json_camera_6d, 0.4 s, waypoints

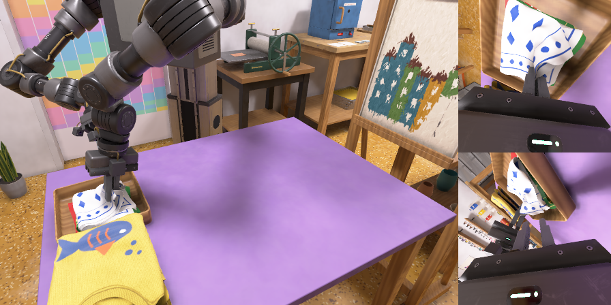R -341 8 809, 39 85 -35, 20 29 94, 21. L -299 109 728, -18 92 35, 77 -9 63, 3. Base. Camera 1335, 0 -85 -52
{"right": {"position": [-0.341, 0.008, 0.809], "rotation": [-0.899, 0.434, 0.054, 0.198, 0.293, 0.936], "gripper": 0.021}, "left": {"position": [-0.299, 0.109, 0.728], "rotation": [-0.615, -0.383, 0.689, 0.768, -0.090, 0.635], "gripper": 0.003}, "base": [0.000, 0.000, 0.000]}

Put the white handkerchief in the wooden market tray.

{"right": {"position": [-0.350, -0.020, 0.812], "rotation": [-0.910, 0.410, 0.067, 0.179, 0.242, 0.954], "gripper": 0.026}, "left": {"position": [-0.297, 0.111, 0.730], "rotation": [-0.617, -0.403, 0.676, 0.728, 0.035, 0.685], "gripper": 0.000}, "base": [0.000, 0.000, 0.000]}
